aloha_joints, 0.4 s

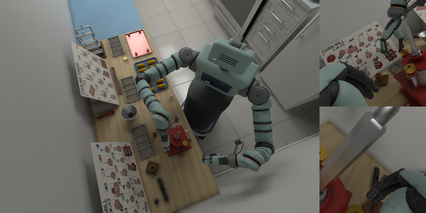R joints 93 49 -54 93 99 -85 49, 611 -54 144, 0 0 -100, 78 62 0, 24, tips 8 26 102, 18 62 105, 3 63 105. L joints 59 48 -3 106 114 -101 43, 550 161 181, -5 -42 -91, -75 62 -25, 32, tips 13 -17 105, 18 -62 105, 3 -61 105. Torso joints 148. Base. Camera 743 22 1047, -31 -24 -92, -55 83 -3
[1.021, 0.833, -0.045, 1.857, 1.988, -1.761, 0.748, 0.40, 0.013, -0.017, 0.105, 0.018, -0.062, 0.105, 0.003, -0.061, 0.105, 1.629, 0.858, -0.943, 1.617, 1.721, -1.478, 0.860, 0.29, 0.008, 0.026, 0.102, 0.018, 0.062, 0.105, 0.003, 0.063, 0.105, 0.148, 0.000, 0.000, 0.000]

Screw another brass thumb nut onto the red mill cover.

[1.022, 0.832, -0.046, 1.853, 1.987, -1.761, 0.747, 0.39, 0.013, -0.017, 0.105, 0.018, -0.062, 0.105, 0.003, -0.061, 0.105, 1.617, 0.904, -0.947, 1.729, 1.723, -1.488, 0.935, 0.49, 0.011, 0.011, 0.105, 0.018, 0.062, 0.105, 0.003, 0.063, 0.105, 0.148, 0.000, 0.000, 0.000]
